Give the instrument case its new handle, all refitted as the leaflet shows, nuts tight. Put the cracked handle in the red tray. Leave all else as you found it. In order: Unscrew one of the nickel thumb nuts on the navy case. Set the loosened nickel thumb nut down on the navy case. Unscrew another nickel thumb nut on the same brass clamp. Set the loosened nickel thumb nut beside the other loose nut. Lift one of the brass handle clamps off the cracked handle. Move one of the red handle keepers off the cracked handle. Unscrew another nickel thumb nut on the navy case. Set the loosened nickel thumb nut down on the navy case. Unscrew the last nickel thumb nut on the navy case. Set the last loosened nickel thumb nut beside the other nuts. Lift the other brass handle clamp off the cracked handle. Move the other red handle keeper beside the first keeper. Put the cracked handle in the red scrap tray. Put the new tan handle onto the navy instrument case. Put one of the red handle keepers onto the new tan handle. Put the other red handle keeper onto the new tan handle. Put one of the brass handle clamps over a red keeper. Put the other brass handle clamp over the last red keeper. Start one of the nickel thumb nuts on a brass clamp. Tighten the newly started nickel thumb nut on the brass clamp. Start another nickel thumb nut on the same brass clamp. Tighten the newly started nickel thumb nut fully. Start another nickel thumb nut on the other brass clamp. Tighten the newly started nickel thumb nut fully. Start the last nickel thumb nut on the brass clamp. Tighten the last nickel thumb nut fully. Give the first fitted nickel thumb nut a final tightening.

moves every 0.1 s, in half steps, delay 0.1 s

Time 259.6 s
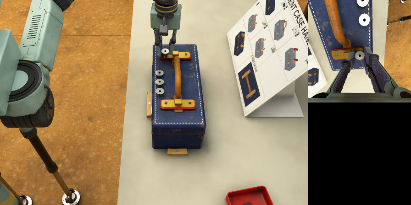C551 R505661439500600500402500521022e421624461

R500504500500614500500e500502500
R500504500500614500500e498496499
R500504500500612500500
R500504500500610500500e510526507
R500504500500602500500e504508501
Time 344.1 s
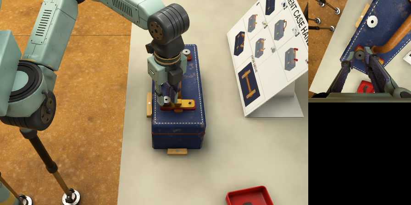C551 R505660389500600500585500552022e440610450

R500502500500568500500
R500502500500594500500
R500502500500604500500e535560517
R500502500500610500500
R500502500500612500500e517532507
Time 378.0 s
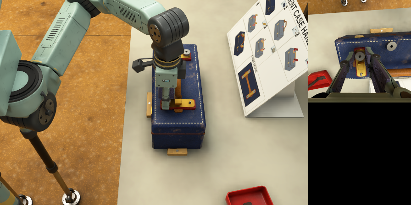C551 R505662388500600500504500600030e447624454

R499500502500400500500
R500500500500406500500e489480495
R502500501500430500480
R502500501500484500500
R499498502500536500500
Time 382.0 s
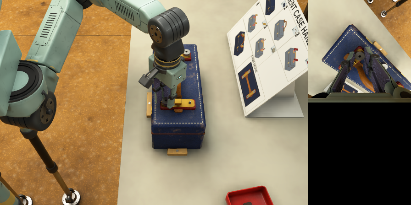C551 R505662388500600500434500575023e443616453

R500500500500590500500
R501500498500586500500
R498500499500570500500e511520503
R500500500500542500500
R500500500e498494499
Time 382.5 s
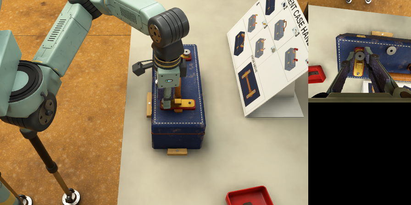C551 R505662388500600500497500600023e448626455

Re498496499
hold
R500500500500502500511
hold
hold
R500500500500500500500
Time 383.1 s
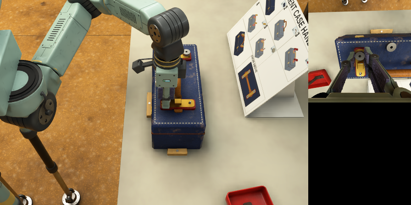C551 R505662388500600500504500600022e448625455

hold
hold
hold
hold
hold
R500492500
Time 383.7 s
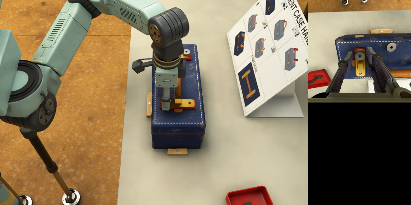C551 R505662388500600500504500600033e448625455

R500482500500498500500
R499466502500488500500
R498454508500474500500
R497460516500446500500
R496474522500420500500e456450493
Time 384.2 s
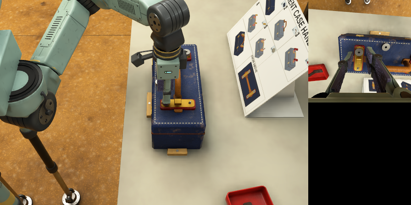C551 R504654389500600500490500599033e447621454

R496488526500406500500e448448493
R496496528500400500500e462478501
R496500528500398500500e471494506
R493500529500398500500e477502508
R494498527500398500500e479504508
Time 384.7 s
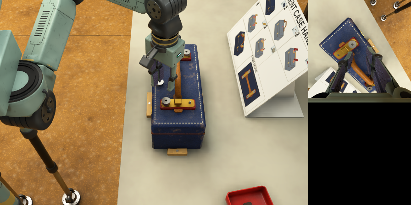C551 R503652397500600500416500554033e437613453

R494500527500396500500e481506509
R496500528500394500500e483508509
R496500528500398500500e488516511
R496500528500398500500e483508507
R494502527500398500500e481506507
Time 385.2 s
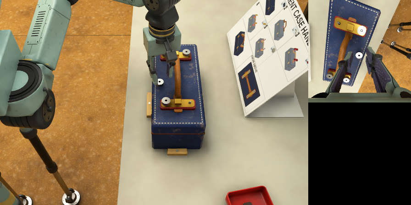C551 R502652404500600499407500462033e432615455

R494514525502410501500e476498503
R496528520500426500500e481508507
R497534511500456500500e496528513
R498532506500480500500e504530514
R499518502
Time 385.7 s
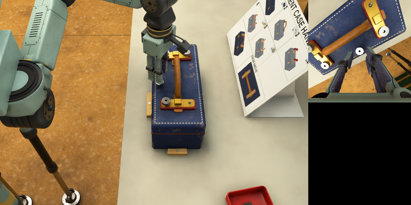C551 R500658409500600500448500414033e427618458

R500506500
R501500498500500500500
hold
R500500500
R500506500
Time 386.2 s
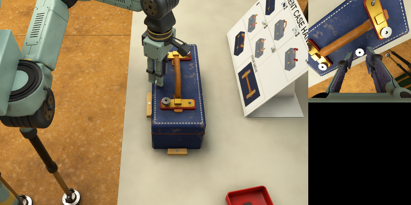C551 R501659409500600500449500414033e428620458

R500514500
R500520500
R500520500
R500516500
R500510500
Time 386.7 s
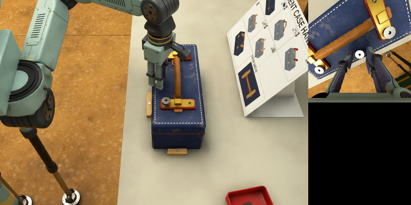C551 R501663409500600500449500414033e428621459

hold
hold
R500500500500500500484
hold
hold
hold
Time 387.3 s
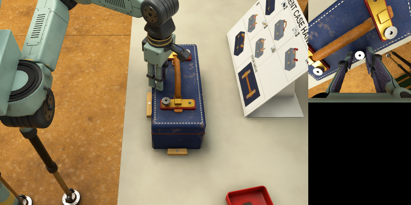C551 R500664409500600500449500414030e428622459

hold
hold
R502500501500500500494
hold
R500500500
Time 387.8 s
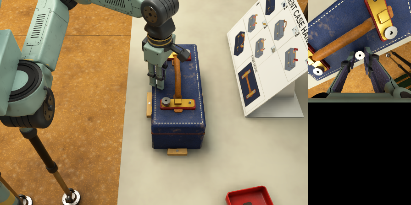C551 R501664409500600500449500414022e428622459

hold
hold
R500496500
R500488500
R501468498500496500500
R503448497500488500500
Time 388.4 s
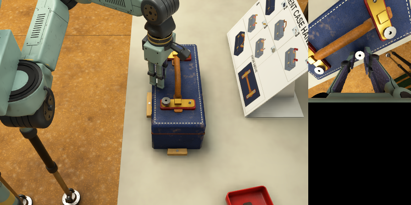C551 R501662409500600500450500414022e428621459

R509440492500472500500e510466482
R514442488500452500500e522474484
R518458480500428500500e532484485
R524474476500410500500e530478482
R526488475500402500500e532484483
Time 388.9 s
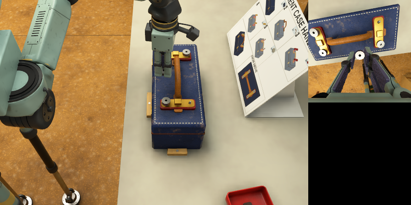C551 R504649406500600500492500400022e432615455

R526496475500400500500e528484483
R526502475500398500500e530488484
R526502475500398500500e535498488
R527502473500394500500e539504489
R527502473500396500500e532494485
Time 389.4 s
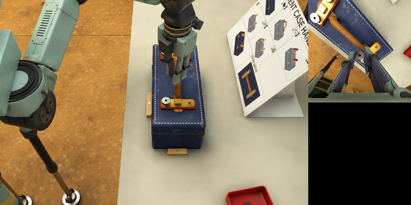C551 R511648399500600500575500434022e440611451

R527500473501396498500e532494483
R525500472501398498500e536502486
R526504475500398500500e530498484
R526510475500402500500e517478478
R521522477500418500500e510480482
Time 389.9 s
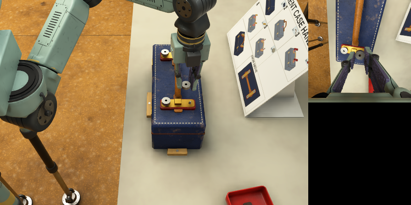C551 R519649392499600500597500522022e450610447

R516534482501434498500e516508496
R509540490499462498500e517526507
R505534497498482499500e508520509
R500518500
R500506500
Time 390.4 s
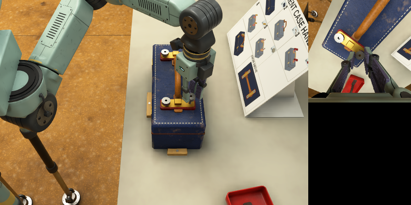C551 R522657389500600500580500560022e453611445

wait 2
R500502500
R500506500
R500510500
R500512500
R498512499
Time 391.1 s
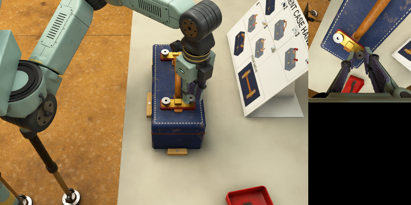C551 R522659388500600500580500560022e453612446

R498508499
hold
R500502500
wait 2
R500502500500520500500
R500502500500552500500
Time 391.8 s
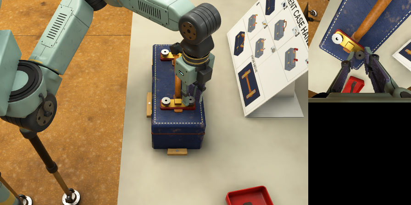C551 R522660388500600500581500559022e453612446

R500502500500582500500
R500502500500604500500e524546509
R500502500500612500500
R500502500500612500500
R500502500500616500500e509522505
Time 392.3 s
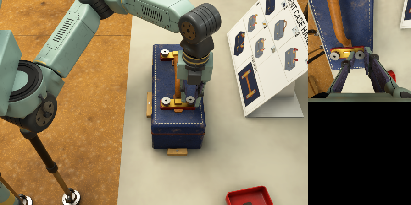C551 R522660389500600500598500481022e457621448

R500502500500614500500
R500502500500612500500e500502500
R502502501500612500500e500502500
R500502500500612500500e498498501
R502502501500610500500e502504501
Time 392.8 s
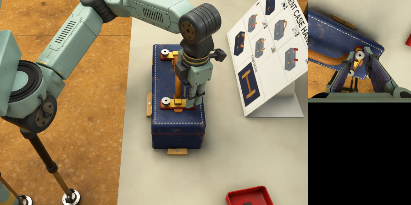C551 R522660389500600500533500405022e459625449

R500502500500612500500e498496499
R502502501500612500500e502504501
R500502500500612500500e500498500
R500502500500612500500e504508501
R500502500500614500500e498498499
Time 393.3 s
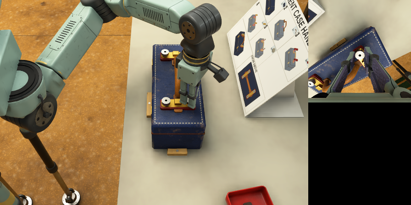C551 R522660389500600500436500423022e459625449

R500502500500614500500e502504499
R500502500500614500500e498496499
R500502500500612500500e504504499
R500502500500610500500e501496498
R500502500500612500500e504504499
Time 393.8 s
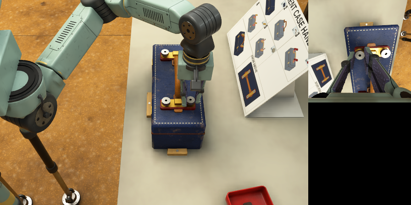C551 R522660388500600500401500517022e459625449

R500502500500610500500e500498500
R500502500500612500500e501498498
R500502500500612500500e496492499
R500502500500614500500e500500500
R500502500500614500500e498496499
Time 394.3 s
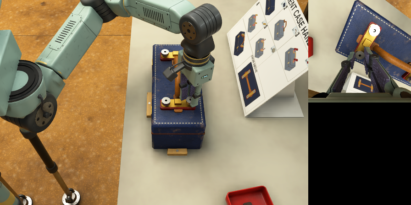C551 R522661388500600500464500593022e459624449

R500502500500610500500
R500502500500604500500
R500502500500590500510e510522503
R500502500501562498507e499502502
R500502500501530498500
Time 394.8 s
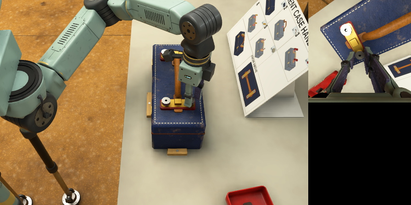C551 R522661388500600500552500585026e461628449

R500500500500506500500
hold
R500500500500478500500
R500498500500446500500
R500498500500418500500
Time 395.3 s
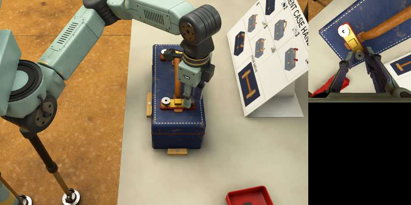C551 R522661388500600500548500588030e460627449

R501496498500400500500e480454492
R502498501500392500500
R502498501500390500500
R500500500500390500500e490482497
R500500500500388500500e496494499
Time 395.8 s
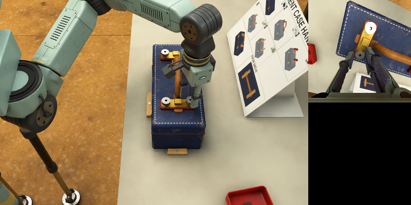C551 R522660388500600500458500591030e456617447

R500500500498386499500e499504502
R499500502500388500500e496496501
R499500502500390500500e498498499
R500500500500388500500e502502501
R500500500500388500500e499502502
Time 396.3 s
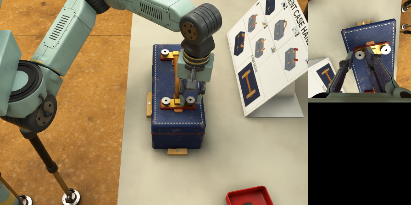C551 R522660389500600500401500511030e455616447

R500500500500388500500e504506501
R500500500500390500500e498496499
R500500500500388500500e498498499
R499500502500390500500e498498499
R500500500500390500500e501506502
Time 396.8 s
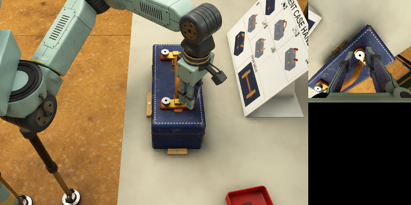C551 R522660389500600500440500420030e455616447

R500500500500388500500e502504501
R498500499500390500500e500500500
R498500499500388500500e498496499
R500500500500390500500e496494499
R500502500500388500500e502504501
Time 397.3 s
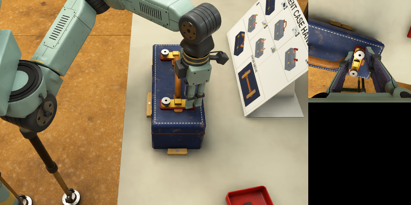C551 R522660389500600500537500407030e455616447

R500500500500388500500e500500500
R500500500500390500500e502502501
R500500500500388500500e499494498
R501500498500390500500e501498498
R498500499500388500500
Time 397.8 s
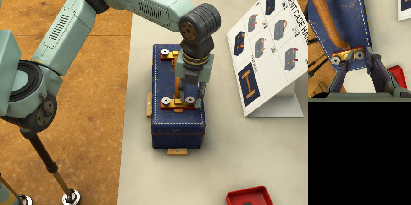C551 R522661389500600500599500484030e455616447

R500500500500396500500e486470490
R500498500500408500488e495484494
R501500498500438500500e505508504
R500500500500474500500
hold
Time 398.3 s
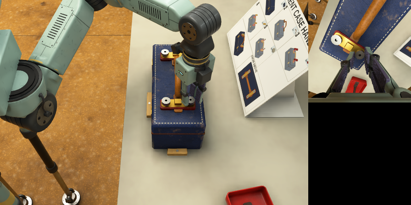C551 R522660388500600500582500557023e453613446

hold
hold
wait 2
R498500499500532500500
R498500499500568500500
R500500500499594502500
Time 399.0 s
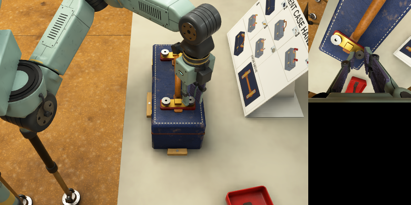C551 R522660388500600500586499550023e454614447

R499500502499606502500e522548511
R499500502500612500500
R499500502500610500500e511528505
R499500502500608500500e506512502
R499500502500610500500e500500500
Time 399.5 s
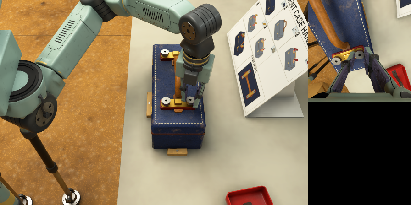C551 R522660388500600500591500459023e459624448

R501500502500612500500e500500500
R501500502500610500500e500500500
R501500502500612500500e502504501
R501500502500612500500e498498499
R502500501500612500500e500500500
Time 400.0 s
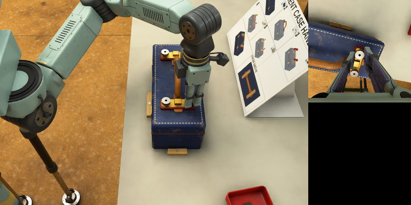C551 R522660388500600500513500401023e459624449

R502500501500612500500e500498500
R502500501500612500500e502502501
R502500501500610500500e500500500
R502500501500612500500e500502500
R502500501500610500500e498498499
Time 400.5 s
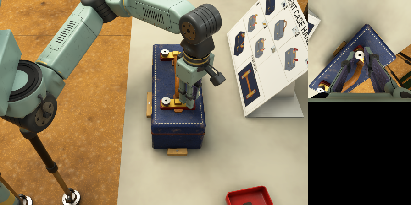C551 R522661389500600500421500438023e459624449

R502500499500612500500e502502501
R502500499500610500500e500498500
R502500499500610500500e500500500
R502500499500612500500e498498499
R501500498500610500500e502504501
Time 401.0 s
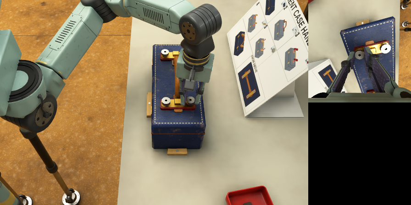C551 R522661389500600500406500535023e459625449

R501500498500614500500e500498500
R501500498500612500500e500500500
R501500498500612500500e498496499
R501500498500610500500e500500500
R501500498500608500500
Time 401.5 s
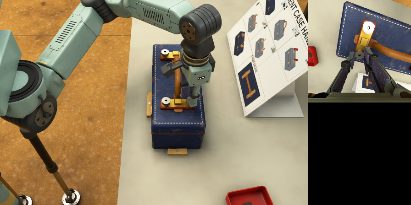C551 R522661388500600500482500598023e459625448

R501500498500600500500e514528502
R498500499500582500510e500500500
R498500499500550500507e492484500
R500500500500518500500
hold
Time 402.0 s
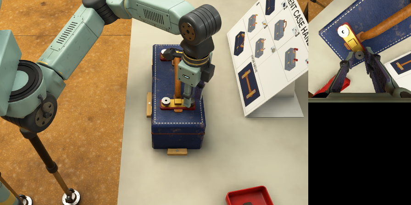C551 R522661388500600501557499582031e460626449

R500502500500494500500
R500500500500466500500
R500498500500434500500
R500498500500410500500e481462494
R500500500500396500500
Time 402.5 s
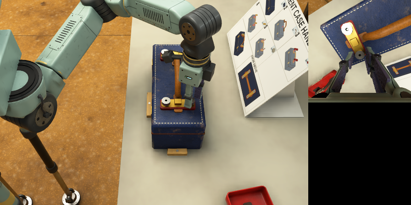C551 R522661388500600500536500593030e459623448

R500498500500392500500
R500498500498388499500e490484497
R502500501498388499500e496496501
R502502501500388500500e500500500
R500500500500390500500e502504501
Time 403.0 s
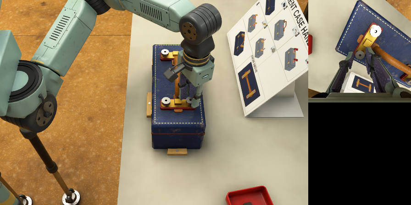C551 R522660388500600500441500581030e455616447

R500500500500390500500e500500500
R499500502500390500500e498498499
R499500502500388500500e496494499
R500500500500390500500e501504502
R500500500500388500500e502502501
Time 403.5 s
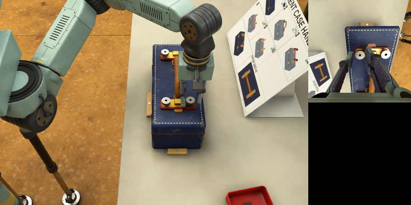C551 R522661389500600500400500492030e455616447

R500500500500388500500e502504501
R499500502500388500500e496496499
R500500500500388500500e498498499
R500500500500386500500e502502501
R500500500500388500500e500500500
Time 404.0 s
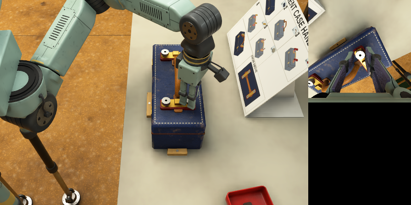C551 R522661389500600500455500411030e455616447

R498500499500388500500e501504502
R498500499500388500500e498496499
R500500500500386500500e500500500
R500500500500390500500e498498499
R501500498500390500500e502502501
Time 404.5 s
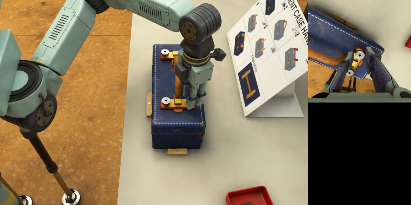C551 R522661389500600500554500416030e455616447

R498500499500388500500e504506501
R498500499500390500500e500500500
R500500500500390500500e493486496
R500500500500392500500e497490497
R500500500500400500500
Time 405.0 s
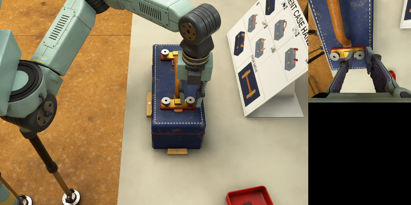C551 R522661389500600500600500501030e454615447

R500500500500418500500e490476491
R500500500500450500500
R500500500500480500500
hold
R500500500500500500488
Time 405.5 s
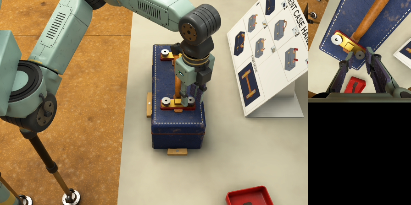C551 R522661388500600500581500558030e453611445

hold
hold
hold
hold
R500500500500500500494
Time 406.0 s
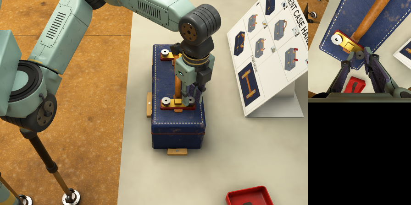C551 R522661388500600500581500558023e453611445

hold
hold
R500500500500534500500
R500498500500570500500
R500500500500592500500
R500500500500604500500e524548511
